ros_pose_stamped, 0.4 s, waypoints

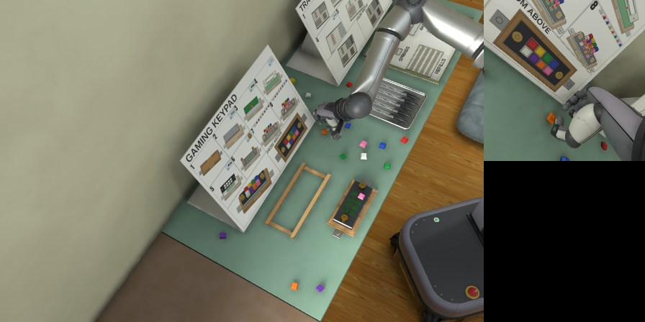R 490 -292 30, 0 0 -100, 51 -86 0, 6, tips 15 26 90, 15 53 92, 6 37 63, -8 34 56. Base. Camera 816 546 1312, -4 -53 -85, -97 24 -10
pose: {position: {x: 0.4896, y: -0.2917, z: 0.0295}, orientation: {x: -0.965, y: -0.263, z: 0.001, w: 0.000}}
gripper: {position: 0.0062}
thumb: {thumb_x: 0.0148, thumb_y: 0.0261, thumb_z: 0.0904}
index: {index_x: 0.0149, index_y: 0.0531, index_z: 0.0916}
middle: {middle_x: 0.0056, middle_y: 0.0365, middle_z: 0.0627}
ring: {ring_x: -0.0083, ring_y: 0.0336, ring_z: 0.0556}
base: {forward: 0.0000, left: 0.0000, turn_left: 0.000}

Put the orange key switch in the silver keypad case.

pose: {position: {x: 0.4899, y: -0.2910, z: 0.0109}, orientation: {x: -0.960, y: -0.280, z: 0.001, w: 0.001}}
gripper: {position: 0.0060}
thumb: {thumb_x: 0.0148, thumb_y: 0.0259, thumb_z: 0.0905}
index: {index_x: 0.0152, index_y: 0.0531, index_z: 0.0916}
middle: {middle_x: 0.0056, middle_y: 0.0366, middle_z: 0.0628}
ring: {ring_x: -0.0083, ring_y: 0.0336, ring_z: 0.0551}
base: {forward: 0.0001, left: 0.0001, turn_left: 0.000}
